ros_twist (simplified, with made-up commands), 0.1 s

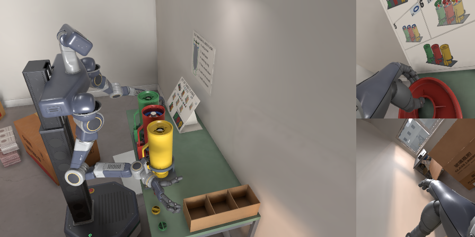R 422 -512 930, 95 -32 -1, -32 -94 -6, 96, tips 16 -26 115, 21 120 115, 4 120 116, -12 121 113, -28 116 94. L 562 619 649, 13 9 -99, -81 -57 -16, 41, tips 15 -18 125, 24 -74 126, 6 -75 125, -10 -40 65, -21 -39 59. Base. Camera 218 -1157 1779, 23 79 -57, 96 -26 2

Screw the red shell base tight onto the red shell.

right_twist: {linear: {x: 0.000, y: 0.000, z: 0.000}, angular: {x: 0.00, y: 0.00, z: 0.00}}
right_gripper: {position: 0.096}
right_thumb: {thumb_x: 0.000, thumb_y: 0.000, thumb_z: 0.000}
right_index: {index_x: 0.000, index_y: 0.000, index_z: 0.000}
right_middle: {middle_x: 0.000, middle_y: 0.000, middle_z: 0.000}
right_ring: {ring_x: 0.000, ring_y: 0.000, ring_z: 0.000}
right_little: {little_x: 0.000, little_y: 0.000, little_z: 0.000}
left_twist: {linear: {x: 0.000, y: 0.000, z: 0.000}, angular: {x: 0.00, y: 0.00, z: 0.00}}
left_gripper: {position: 0.024}
left_thumb: {thumb_x: 0.010, thumb_y: -0.062, thumb_z: -0.040}
left_index: {index_x: -0.001, index_y: 0.035, index_z: -0.011}
left_middle: {middle_x: -0.005, middle_y: 0.035, middle_z: -0.016}
left_ring: {ring_x: 0.000, ring_y: 0.000, ring_z: -0.013}
left_little: {little_x: 0.000, little_y: 0.000, little_z: 0.000}
cmd_vel: {linear: {x: 0.000, y: 0.000}, angular: {z: 0.00}}
